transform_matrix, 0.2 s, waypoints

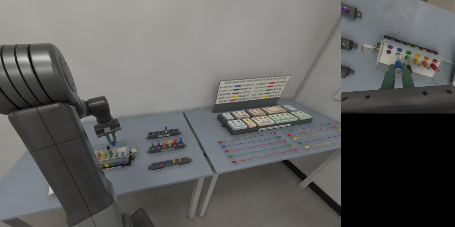R 470 -155 177, 0 0 -100, 13 99 0, 13. Base. Camera -103 -60 691, 62 -55 -56, -67 -74 0
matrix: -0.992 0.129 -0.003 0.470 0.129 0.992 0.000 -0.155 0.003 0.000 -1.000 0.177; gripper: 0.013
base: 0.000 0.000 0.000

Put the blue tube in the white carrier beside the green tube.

matrix: -0.992 0.129 0.002 0.469 0.129 0.992 -0.005 -0.156 -0.003 -0.005 -1.000 0.169; gripper: 0.009
